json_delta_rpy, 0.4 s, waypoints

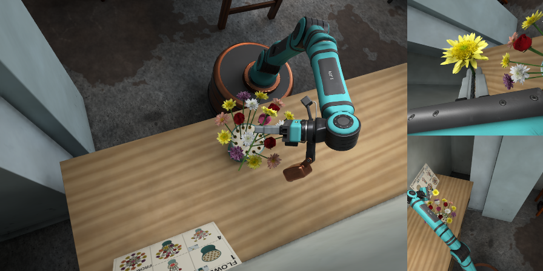R 520 -662 1253, -61 -66 -44, -20 67 -72, 4. Base. Camera 654 -1039 1968, -26 28 -92, 52 85 11

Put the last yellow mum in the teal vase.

{"arm": {"position": {"x": -0.6, "y": -0.9, "z": -0.2}, "grip": 0.06}, "base": {"forward": 12.8, "left": 60.5, "turn_left": 0.1}}
